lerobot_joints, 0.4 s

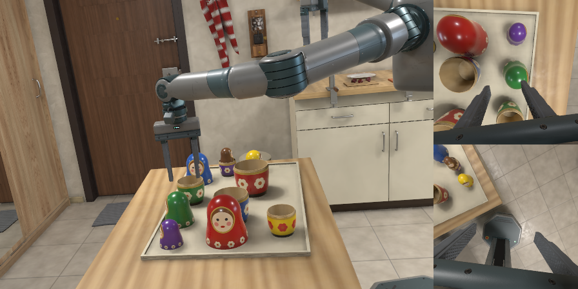R joints 111 16 -79 111 -65 97 -81, 442 12 1311, 0 0 -100, 0 -100 0, 128. L joints 60 77 -64 76 -95 85 -49, 519 701 1016, 0 -1 -100, 72 69 -1, 67. Torso joints 843. Base. Camera -365 1520 1461, 64 -71 -29, -76 -64 -11
{"right_j1.pos": 110.9, "right_j2.pos": 15.5, "right_j3.pos": -79.0, "right_j4.pos": 111.2, "right_j5.pos": -65.1, "right_j6.pos": 97.4, "right_j7.pos": -80.8, "right_grip.pos": 100, "left_j1.pos": 60.1, "left_j2.pos": 77.4, "left_j3.pos": -64.2, "left_j4.pos": 75.9, "left_j5.pos": -95.0, "left_j6.pos": 85.2, "left_j7.pos": -49.2, "left_grip.pos": 53, "t1.pos": 842.9, "forward.pos": 0.0, "left.pos": 0.0, "turn_left.pos": 0.0}

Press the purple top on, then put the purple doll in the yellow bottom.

{"right_j1.pos": 110.9, "right_j2.pos": 15.6, "right_j3.pos": -79.1, "right_j4.pos": 111.1, "right_j5.pos": -65.1, "right_j6.pos": 97.4, "right_j7.pos": -80.8, "right_grip.pos": 100, "left_j1.pos": 57.8, "left_j2.pos": 78.1, "left_j3.pos": -63.6, "left_j4.pos": 58.8, "left_j5.pos": -92.9, "left_j6.pos": 82.2, "left_j7.pos": -67.0, "left_grip.pos": 53, "t1.pos": 842.8, "forward.pos": 0.0, "left.pos": -0.1, "turn_left.pos": 0.0}
